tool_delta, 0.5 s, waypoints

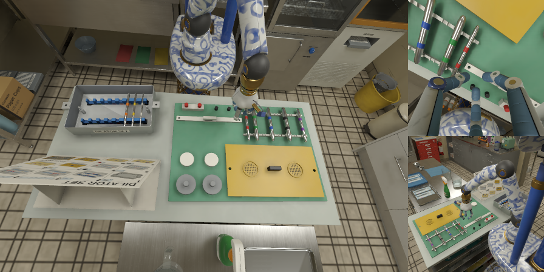R 201 630 401, 7 100 1, -100 7 -2, 28, tips 0 -22 147, 19 11 146, -19 11 147. Base. Camera 732, 7 91 42, 100 -8 0

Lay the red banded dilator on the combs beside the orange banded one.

R505455539501501501501t500500500i500500500m500500500 B500500500
